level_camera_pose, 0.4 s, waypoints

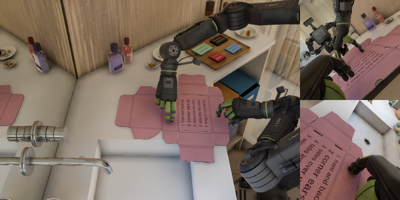R 77 848 859, 0 100 -1, -10 -1 -100, 84, tips 15 -3 124, 24 96 126, 6 96 125, -10 40 66, -21 39 60. L 281 832 800, -47 87 15, 83 49 -26, 50, tips 15 -15 125, 23 -79 126, 6 -79 126, -10 -40 67, -21 -39 60. Base. Camera 1715, 0 68 73, 100 0 0
R519712465500600499490499400084t500500500i500500500m500500500r500500500l500500500 L570708450453587515583549474050t500500500i500500500m500500500r500500500l500500500 B500500500

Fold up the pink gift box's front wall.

R520714465501600500490500400085i500501500m499502500 L570708450453587515583549474049r500499500
